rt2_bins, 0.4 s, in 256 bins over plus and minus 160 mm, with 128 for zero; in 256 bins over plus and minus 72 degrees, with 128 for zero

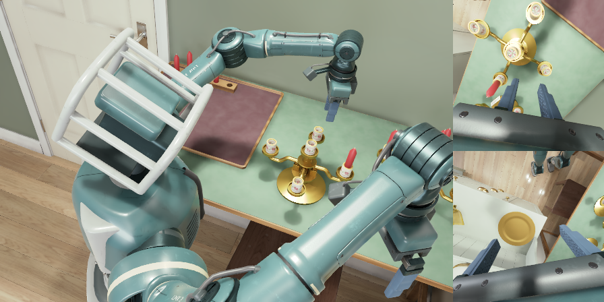R 372 -304 473, 0 0 -100, 0 100 0, 110. L 556 243 261, -1 1 -100, 27 96 1, 36. Base. Camera 58 -603 1040, 17 68 -71, 98 -20 4

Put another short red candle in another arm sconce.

0 128 128 128 128 128 128 0 99 196 110 128 128 128 171 128 128 128
